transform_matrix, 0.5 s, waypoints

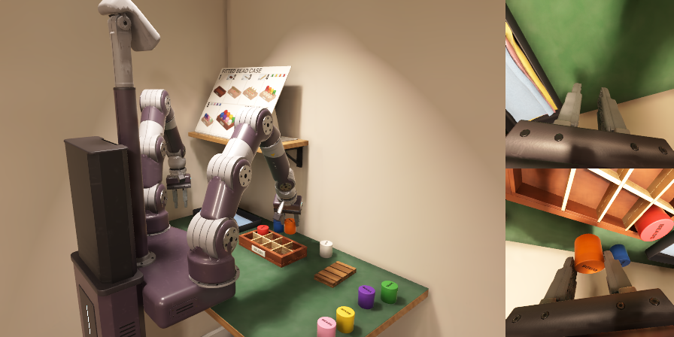R 515 -11 94, 43 29 -85, -56 83 0, 43. L 287 393 102, 3 -3 -100, -86 51 -4, 27. Base. Camera -412 -913 613, 62 75 -24, 77 -64 0
right matrix: -0.710 -0.556 0.433 0.515 -0.474 0.831 0.290 -0.011 -0.521 0.000 -0.854 0.094; gripper: 0.043
left matrix: -0.508 -0.861 0.028 0.287 -0.861 0.508 -0.028 0.393 0.010 -0.038 -0.999 0.102; gripper: 0.027
base: 0.000 0.000 0.000

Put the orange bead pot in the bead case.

right matrix: -0.607 -0.704 0.368 0.451 -0.600 0.710 0.369 0.015 -0.521 0.003 -0.854 0.090; gripper: 0.041
left matrix: -0.509 -0.861 0.029 0.288 -0.861 0.508 -0.026 0.393 0.008 -0.038 -0.999 0.102
